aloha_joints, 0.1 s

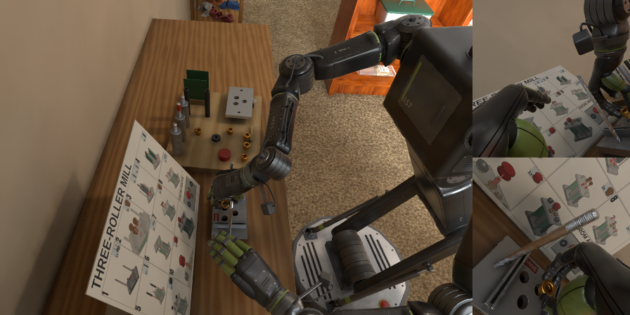R joints 74 1 -94 69 37 -82 77, 570 24 46, -2 -20 -98, 100 -10 0, 15, tips 15 33 123, 24 63 125, 6 62 124, -10 43 56, -22 42 51. L joints 27 39 -26 72 138 -46 -90, 581 207 107, 44 -67 -60, -42 43 -80, 96, tips 15 12 123, 21 -106 124, 4 -106 125, -13 -107 122, -28 -104 102. Torso joints 448. Base. Camera 668 555 839, -14 -65 -74, -99 16 5
[0.473, 0.686, -0.450, 1.259, 2.416, -0.801, -1.564, 1.00, 0.015, 0.012, 0.123, 0.021, -0.106, 0.124, 0.004, -0.106, 0.125, -0.013, -0.107, 0.122, -0.028, -0.104, 0.102, 1.289, 0.020, -1.644, 1.198, 0.648, -1.431, 1.350, 0.15, 0.015, 0.033, 0.123, 0.024, 0.063, 0.125, 0.006, 0.062, 0.124, -0.010, 0.043, 0.056, -0.022, 0.042, 0.051, 0.448, 0.000, 0.000, 0.000]

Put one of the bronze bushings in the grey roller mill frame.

[0.473, 0.686, -0.450, 1.258, 2.416, -0.801, -1.565, 1.00, 0.015, 0.012, 0.123, 0.021, -0.106, 0.124, 0.004, -0.106, 0.125, -0.013, -0.107, 0.122, -0.028, -0.104, 0.102, 1.286, 0.017, -1.645, 1.193, 0.646, -1.429, 1.350, 0.00, 0.018, 0.056, 0.114, 0.021, 0.048, 0.120, 0.006, 0.052, 0.120, -0.010, 0.042, 0.056, -0.021, 0.041, 0.051, 0.448, 0.000, 0.000, 0.000]
